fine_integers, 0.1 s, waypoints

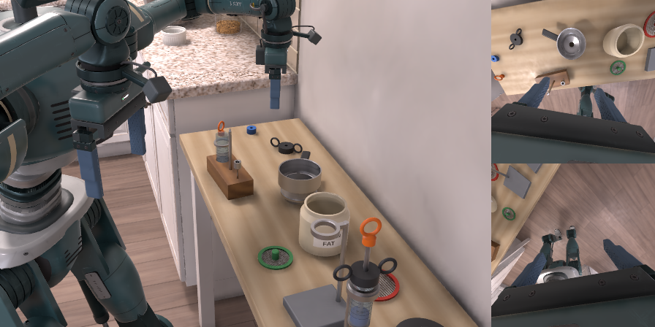R 293 -195 431, 0 0 -100, 0 -100 0, 110. L 345 410 291, 0 0 -100, 25 -97 0, 86. Base. Camera 687 -806 847, -28 82 -51, 95 32 0
29326,-19545,43078,-31415,0,-1,11000,34477,41026,29103,-31153,-4021,-26,8594,0,0,0

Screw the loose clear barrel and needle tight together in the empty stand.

29326,-19560,43076,-31414,0,-3,11000,26863,44708,27199,-25089,-18960,-60,5594,1,-6,-2
